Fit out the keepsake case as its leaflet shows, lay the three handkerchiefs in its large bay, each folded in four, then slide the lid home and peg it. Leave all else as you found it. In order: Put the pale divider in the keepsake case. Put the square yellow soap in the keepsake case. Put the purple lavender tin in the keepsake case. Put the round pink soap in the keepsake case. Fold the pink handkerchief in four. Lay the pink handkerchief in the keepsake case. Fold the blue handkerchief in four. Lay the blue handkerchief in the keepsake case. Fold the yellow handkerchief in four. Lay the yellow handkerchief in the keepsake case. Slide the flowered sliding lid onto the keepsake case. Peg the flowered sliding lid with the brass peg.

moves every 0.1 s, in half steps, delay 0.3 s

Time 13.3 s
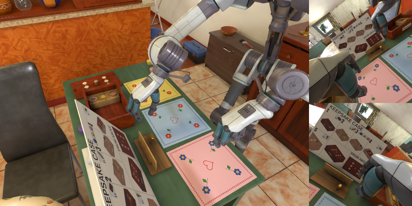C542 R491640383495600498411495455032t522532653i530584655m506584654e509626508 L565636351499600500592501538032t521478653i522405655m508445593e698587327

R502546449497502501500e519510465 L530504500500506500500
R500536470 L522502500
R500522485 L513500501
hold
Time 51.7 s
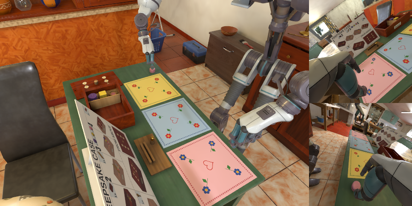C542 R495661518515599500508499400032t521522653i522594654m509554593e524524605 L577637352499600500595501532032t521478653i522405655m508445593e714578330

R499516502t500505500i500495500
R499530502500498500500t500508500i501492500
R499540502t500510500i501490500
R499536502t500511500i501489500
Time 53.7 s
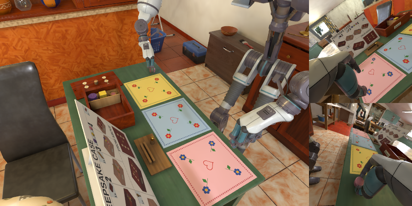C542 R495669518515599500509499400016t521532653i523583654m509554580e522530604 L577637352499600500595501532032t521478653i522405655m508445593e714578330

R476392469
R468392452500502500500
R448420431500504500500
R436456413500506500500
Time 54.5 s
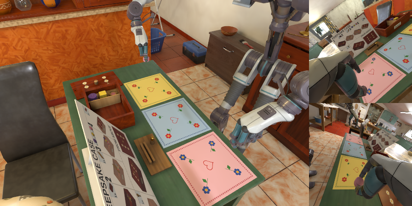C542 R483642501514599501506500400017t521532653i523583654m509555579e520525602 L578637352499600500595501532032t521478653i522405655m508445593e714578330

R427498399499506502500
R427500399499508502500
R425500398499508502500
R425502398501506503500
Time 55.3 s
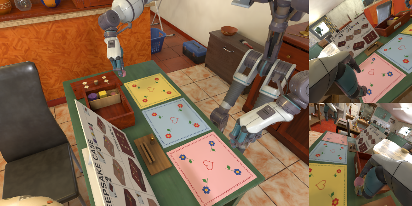C542 R455641464516599499498500400017t521533653i523583654m509555579e505573583 L577637352499600500595501532032t521478653i522405655m508445593e714578330

R491566490
R498546499
R499522502
hold
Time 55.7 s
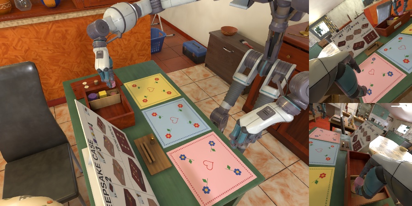C542 R445649449516599499495500400017t521533653i523583654m509555579e499587568 L577637351499600500595501532032t521478653i522405655m508445593e714578330

hold
hold
hold
R503506499
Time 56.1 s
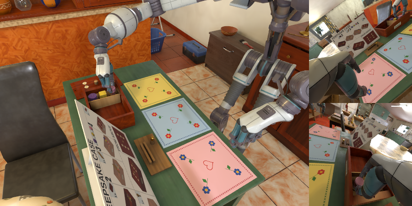C542 R444655449515599499495500400017t521533653i523583654m509555579e500590567 L577637352499600500595501532032t521478653i522405655m508445593e714578330

R503512499503500499500
R503516499
R501514498
R500514500
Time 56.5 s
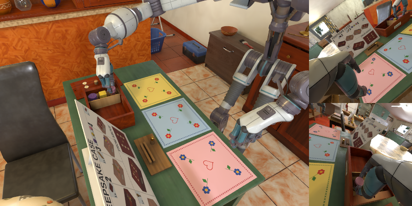C542 R445655449514599499495500400017t521533653i523583654m509555579e500590567 L577637352499600500595501532032t521478653i522405655m508445593e714578330

R500512500
hold
hold
hold
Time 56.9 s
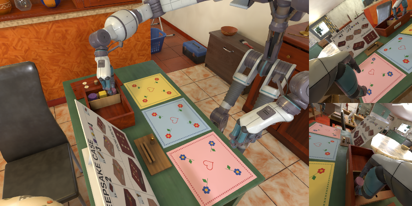C542 R445658449515599500495501400017t521532653i523583654m509555579e500591566 L577637352499600500595501532032t521478653i522405655m508445593e714578330

Rt501507499i501493499
Rt500502500i500498500
Rt500499500i500501500
hold
Rt500499500i500501500
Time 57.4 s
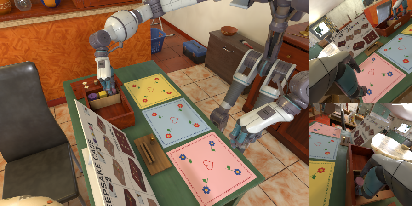C542 R445659449515599500495501400017t521532653i523584655m509555579e500591566 L577637352499600500595501532032t521478653i522405655m508445593e714578330

Ri500501500
Rt500497500i499503500
Rt500496500
Ri500501500
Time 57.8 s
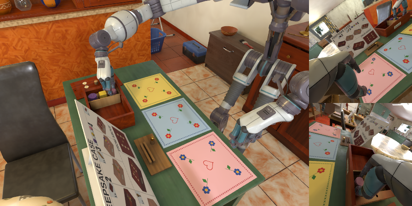C542 R445659449515599500495501400019t521531653i523585655m509555579e500591565 L577637352499600500595501532032t521478653i522405655m508445593e714578330

Rt500496500
R499498502t500496500
R497488503
R493472501t500496500
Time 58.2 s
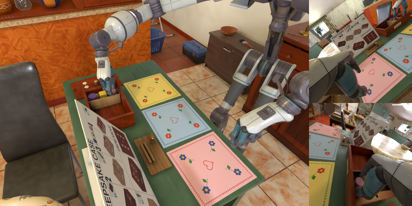C542 R445659449515599500495501400021t521530653i522587655m509555579e500591565 L577637351499600500595501532032t521478653i522405655m508445593e714578330

R488444497500502500500t500496500
R494424489499504502500t499497500
R526430469500514504500t500500501i500501500m500499506e494466515
R567458452501524503500m500498509
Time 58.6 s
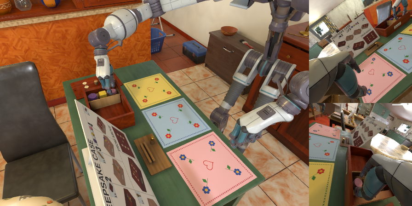C542 R444654449515599500494501400025t522526653i522587655m509555579e500590566 L577637352499600500595501532032t521478653i522405655m508445593e714578330

R596482440501530503500i500502500m500498509
R606496438500530504500t500501500m500500508
R607502436502530505500
R606506438502532505500
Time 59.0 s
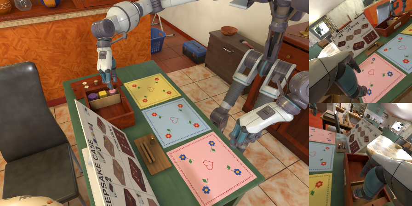C542 R451644442513599499483502402024t521526654i522588655m509553586e499585568 L577637352499600500595501532032t521478653i522405655m508445593e714578330

R606506438500532504500
R608506437501532503500m499501501
R607504436503532503500
R605504435502532505500
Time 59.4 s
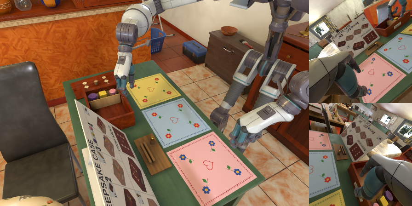C542 R472644429508600499461502408025t522527653i522589655m509554592e500587568 L577637352499600500595501532032t521478653i522405655m508445593e714578330

R604504437502532505500e505574415
R604504437502532505500e508578402
R602504436504532506500e514580387
R602506436504530506500e523582375
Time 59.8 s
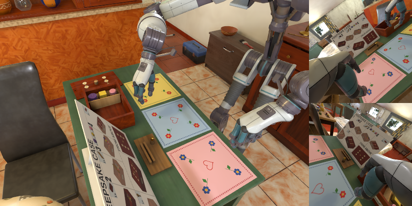C542 R493645417505600498441501419025t522527653i522589655m508554593e500600557 L577637352499600500595501532032t521478653i522405655m508445593e714578330

R596504440504528506500e528574375
R587508447505526504500e529564382
R564504460505520504500
R541504474503512503500
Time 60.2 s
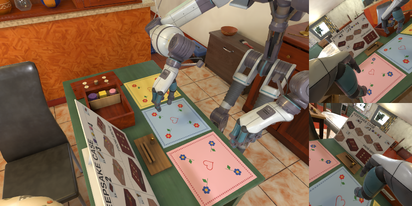C542 R513645404502600498425500434025t522527653i522590655m508555593e503615536 L577637352499600500595501532032t521478653i522405655m508445593e714578330

R520502489
hold
R499500502503500499500
hold
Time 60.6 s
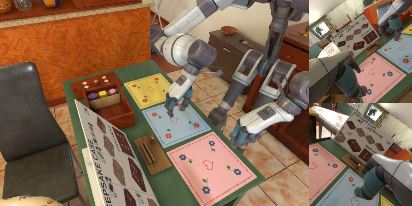C542 R525646397499600499417499444025t522527653i522590655m508555593e508625518 L577637351499600500595501532032t521478653i522405655m508445593e714578330

hold
R501502498500500500500 B498502497
R500500500 B493509487
B487518474
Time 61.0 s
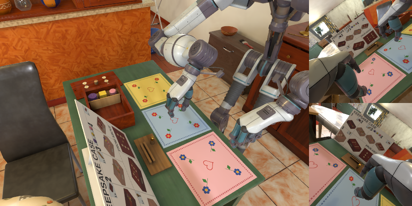C542 R525646397500600500417500444025t522527653i522590655m508555593e509626517 L577637352499600500595501532032t521478653i522405655m508445593e714578330

B482525465
B481525465
B485520473
B492511485
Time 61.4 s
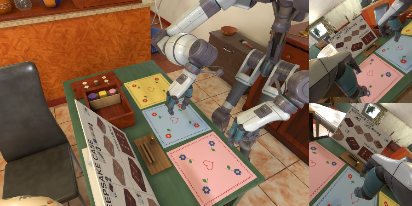C542 R526646402500600500415500448025t522527653i522590655m508555593e514626520 L576637354500600500596500528032t521478653i522405655m508445593e713578327

hold
hold
hold
hold
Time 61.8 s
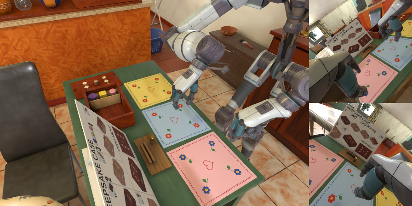C542 R531645408499600500411499454025t522527653i522590655m508555593e527626529 L578637357499600500598501521032t521478653i522405655m508445593e711578320

hold
hold
hold
hold
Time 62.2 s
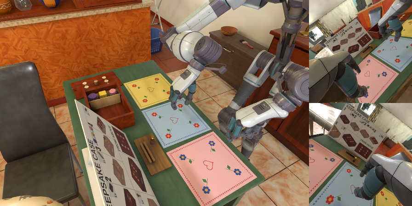C542 R529646408500600500411500453025t522527653i522590655m508555593e527626529 L576637357499600500598501522032t521478653i522405655m508445593e710578320

R498494499e511508499 L498494499
R499476498499500502500e538520492 L498476499499500502500e505510512
R497452495497500503500e566522488 L499454498e508510521
R497438495e578514483 L499440498498500501500e511504528
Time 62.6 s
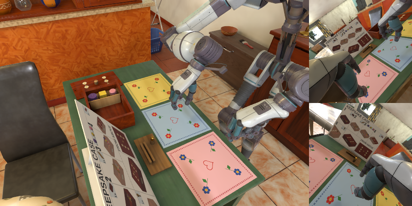C542 R529646408499600500411500453025t522527653i522590655m508555593e527626529 L576637357499600500598501522032t521478653i522405655m508445593e710578320

R498436499499500504500e580504482 L498436499498500501500e507492527
R500446500e581500480 L499446502e506494529
R502462501e582498484 L501462502e506498531
R504484501502500499500e586498491 L503484503501500498500e506502535
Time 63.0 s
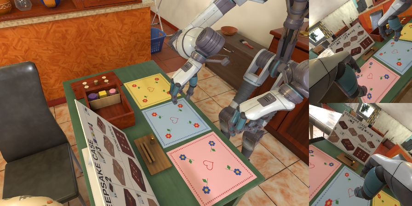C542 R529635407499600498412498453025t522527653i522590655m508555593e537629526 L576627356498600499598502521032t521478653i522405655m508445593e712579323

R505510504e577512493 L505508504503500497500e504516530
R505516504502500499500e547516495 L503514503e501516517
hold
hold
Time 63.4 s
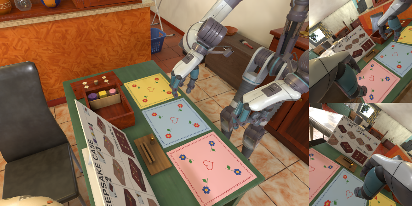C542 R529628408499600499412499453025t522527653i522590655m508555593e553629523 L576620357498600500598502521032t521478653i522405655m508445593e713578329

hold
hold
Rt500496500i499504500
Rt500495500
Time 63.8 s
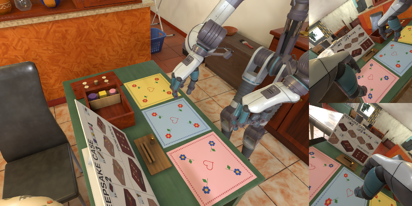C542 R529631408500600500412500453025t522527653i522590655m508555593e559631523 L576622357499600501598501522032t521478653i522405655m508445593e713580332

Rt500496500
hold
hold
hold
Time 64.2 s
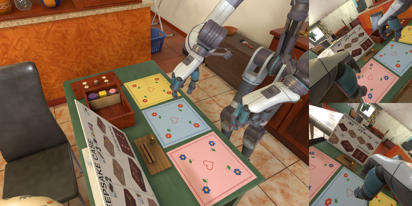C542 R530631408500600500412500453030t521523653i522593655m508555593e559631523 L577622357499600501598501522032t521478653i522405655m508445593e713580332

R507500498 L502502499
R517504492 L506510495501498498500
R539512482501498498500 L513526489
R563518470504496495500 L521540485499496496500
R587526458504494493500 L531558480499494496500
R604530449504492493500 L537574473502494494500
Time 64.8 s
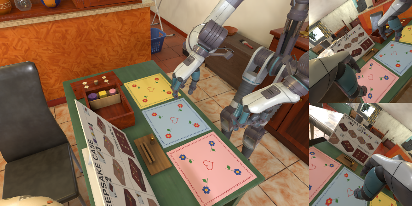C542 R531631408500600500412500453031t521522653i522593655m508555593e560631522 L577623357499600501598500522032t521478653i522405655m508445593e714580332

R612538445504492493500e544520450 L544586469502492492500
R612542445504492493500 L544590469502492492500
R597558453504492495500 L544590471500492494500
R579580465504494495500 L539590474500494494500
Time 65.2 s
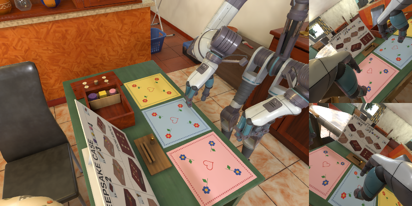C542 R547636400504600502414504450031t521522653i522593655m508555593e567635514 L583634353503600501597497525032t521478653i522405655m508445593e719580333

R552594478501496496500e538518511 L529582479499494496500
R529596487e528514525 L518572489501496496500
R510580495e518510526 L510556495
R505556497 L503536497
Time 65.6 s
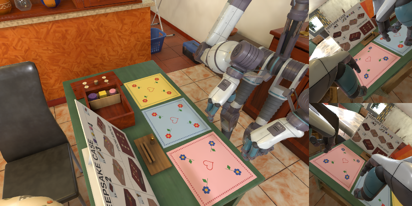C542 R567647390507600506416509446031t521522653i522593655m508555593e576639507 L592652347508600502595492530032t521478653i522405655m508445593e725581336

R502530501 L502518499
hold
hold
L500500500
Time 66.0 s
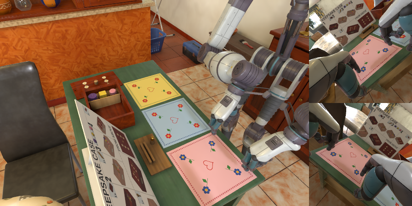C542 R571663388508600506417510445031t521522653i522593655m508555593e581641511 L594664345510599503594490532032t521478653i522405655m508445593e726585338

R498500499
hold
Rt500501500
R500506500t500499500i500501500 L500506500
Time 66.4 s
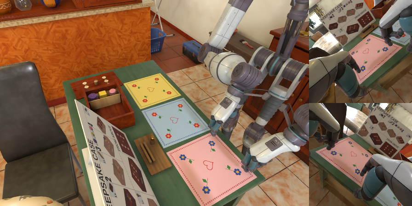C542 R571665389508600505417509445031t521522653i522593655m508555593e581642512 L594665345510599503594490532032t521478653i522405655m508445593e726585338

R500518500501500498500 L501518498
R500526500 L500526500
R501526498 L500526500
R499518498 L500518500
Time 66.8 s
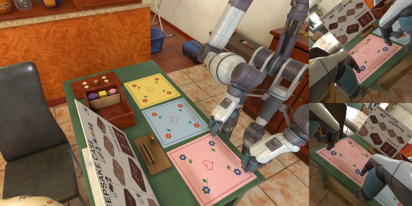C542 R571666388508600505417509445032t521522653i522594655m508555593e581642512 L594665345510599503594490532032t521478653i522405655m508445593e726585338

hold
hold
Ri499501500
Ri499501500
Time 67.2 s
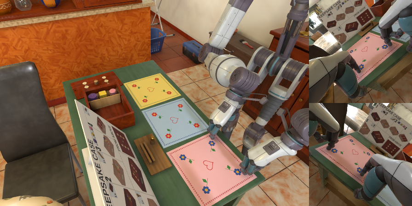C542 R571670388509599505417510445032t521522653i522594655m508555593e583642513 L594670345509600503594490532032t521478653i522406655m508445593e726587339

hold
R499502502i499502500 L500504500500500500500
R501502502 L502504501
R507502504 L507502504i499499500
R514504508 L514502508
R525504514 L524504511
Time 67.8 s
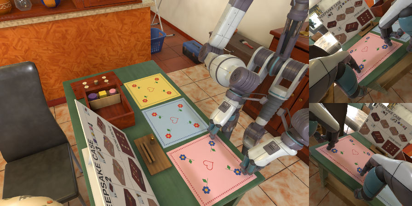C542 R571670388509600505417510445033t521521653i522594654m508555593e583642513 L594670345509600503594491532032t521478653i522406655m508445593e726587339

R534502518i500498500 L533504516
R542502520 L539502517i500502500
R541502518i500497500 L537502517i500503500
R532504513i500497500 L528502512
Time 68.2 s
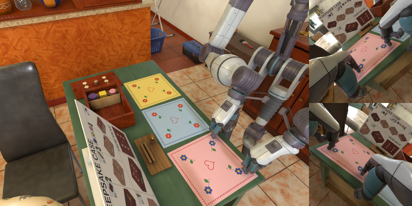C542 R574670390508600505417509445034t521521653i521597655m508555593e584643514 L597670347508600503594491532034t521478653i521403655m508445593e728586339

R520504510i500496500 L518504509i500503500
R511502505 Li500503500
hold
Ri500497500
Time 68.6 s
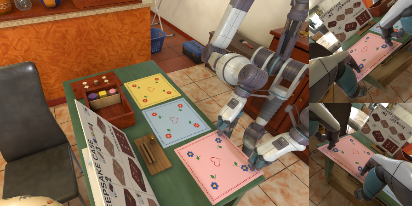C542 R581670393508600505417509445034t521521653i521596655m508555593e588644517 L604670349509600503594491532033t522478653i521404655m508445593e734582340

Li500503500
hold
R500506500495500509500t500504500i501496500 L502506501497500510500t500497501i501505500
R501510498484500527500t500505500i501495500 L502510501492500529500t500496501i501506500e536488512
R502512499474500538500t500505500i501495500 L501512502486500542500t500496500i501505500e553496526
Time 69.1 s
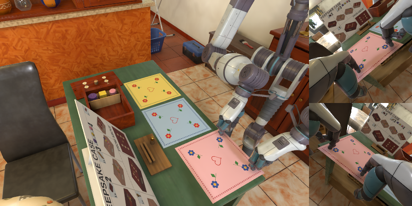C542 R582670394508600505417510445033t521521653i521594655m508555593e589644518 L604670350508600503594491532033t522478653i521405655m508445593e734582340

R504512499474498538500t500505500i500496500 L502510507485500544500t500495500i501505500
R502512499475498535500t500504500i500495500e502498542 L500510508488500540500t500495500i500505500
R501512496476500533500t500505500i500495500e503498534 L496512505489500538500i500505500
R501514496476500533500t500505500i500495500e504498530 L495514503487500538500t500495500i500505500
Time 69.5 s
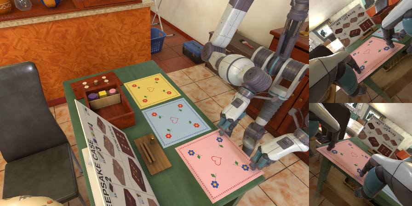C542 R581672393487599492418485445025t522527654i523589655m508555593e590645525 L603671350485599495594516532025t522474653i523411655m508445593e743582345

R504516495478500533500t500505500i501495500e507500525 L496516505486500540500t499495500i500505500
R502514494478500533500t500505500i501495500e506500516 L498512506486500540500t499495500i500505500
R502514492479500529500t500505500i501495500 L498516508488500536500t500495500i501505500
R498512493483500522500t500505500i500495500 L497512503491498524500t500495500i501505500
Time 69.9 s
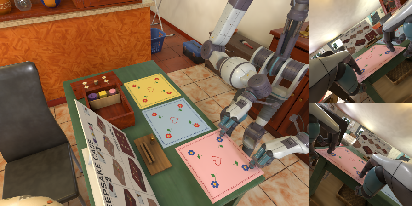C542 R580673392468592479423462449017t522532654i523583655m508555593e590645530 L601673350464592488588538530017t522469654i523416655m508445593e750590355

R495506494490500512500t499505500i500495500 L494506498494498513500t500495500i500505500
R493500496t500505500i500499500 L495496494t500495500i500501500
R495494496t500505500i500501500 L497492495499500502500t500494500
R498486499t500506500 L501486498499500502500t500494500
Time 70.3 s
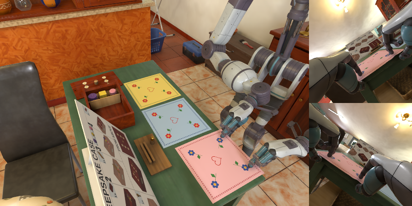C542 R580674390452581467432442455009t522538654i523579655m508555593e591645532 L600674351446582482578557526009t521463654i524422655m508445593e757610382

R501482502t500502499i500498499 L502482501t500498499i500503499
R499482502t500505498i501494499m500500498 L499480502500500500500t500494498i501507499m500500498
R496484499502500499500t500505498i501493499m501499496 L496484499501500496500t500493497i501508498m500501496
R493488496504500495500 L495490496502500492500
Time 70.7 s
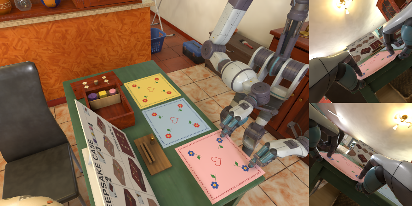C542 R579673389452581467432442455004t522542654i524578655m508555593e591645532 L600672350444581482577559526004t522459654i524422655m508445593e758612385

R493492496506498493500t500504499i500497499m500500496 L495492494502500492500t500496499i500504499m501500496
R495492496504500493500t500503499m500500496 L495492496502500492500t500504502i500497502m500500503
R493492496504500493500t500505499m500500496 L494494498503500490500t500502502i500498502
R495496496504500493500i500499500m500500497 L494496498503500490500t500500501i500501501
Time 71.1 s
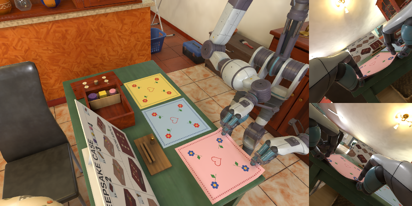C542 R579670390453583468431444455000t522545653i525571654m509554589e591645532 L599669350447583482578556526000t522452651i525431653m508446589e758608380

R494498498506500495500t500496502i499506502m500500505 L497498497504500493500t500496500i500504500
R498500499503500497500t500498502i500502502m500500508 Lt500495500i500505500
Rt500502501i500499501 Li501505500
Rt500505500i500496500 Lt500496500i501505499
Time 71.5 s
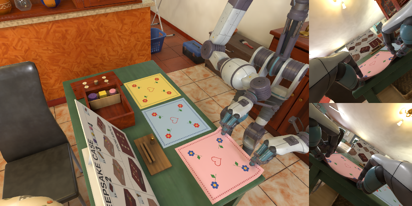C542 R578669389457586471429449453000t522549652i525570653m509554585e590644531 L598668350452586484581551528000t522453653i525430655m508446592e755601370

Rt500506500i501495500 Lt500494500i501507499
Rt500505500i501495500 L498500499t500497499i500503499
Rt500505500i501495500 Lt501493497i501507498m500500499
Rt500505499i501493499 Lt501490496i502511497m500500496
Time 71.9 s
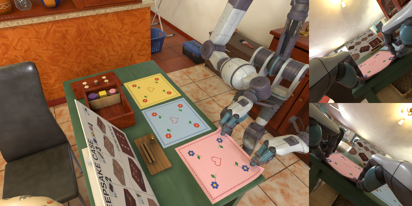C542 R578669389458586472428450452000t522550653i524570655m509554593e590644530 L598668350452587485582550528000t521451654i525433656m508446592e755600367

Rt500503499i500495499 Lt501488496i502513496
Rt500508498i501492498m500500499 Lm500500496
Rt501513496i502489497m500500496 Lm501500496
Rt501516495i502487496 Lm501500496
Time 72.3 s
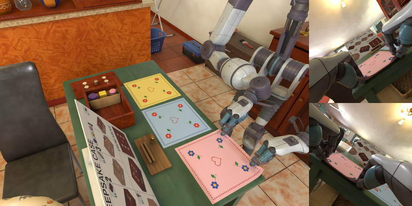C542 R578669389458586472428450452000t521550655i525569656m509554593e590644530 L598668349452587485582550528000t521450654i525434656m508446590e755600367

Rm500500496 L500500500m500500496
Rm500500496 Lm500500496
Rm500500496 Lm500500496
Rm500500496 Lm500500496
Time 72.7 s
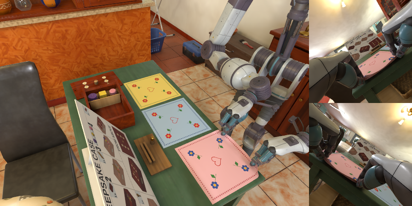C542 R578669389458586472428450452000t521550655i525567656m509554589e590644530 L598668349452587485582550528000t521450654i525434655m509446585e755600367

Rm500500496 Lm500499497
Rm500500496
Rm500500496 Lm500499499
Rm500501497
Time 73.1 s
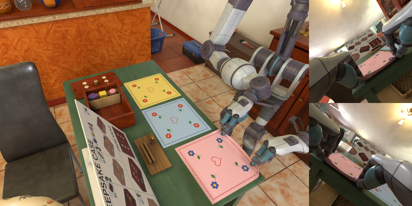C542 R578669389458586472428450452000t521550655i525567656m509554584e590644530 L598668350452587485582550528000t521450654i525434655m509446580e755600367

hold
Rm500501499
hold
hold
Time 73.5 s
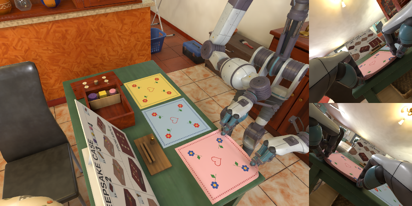C542 R578669389458586472428450452000t521550655i525567656m509555579e590644530 L598668350452587485582550528000t521451654i525434655m509444578e755600367

hold
hold
hold
hold
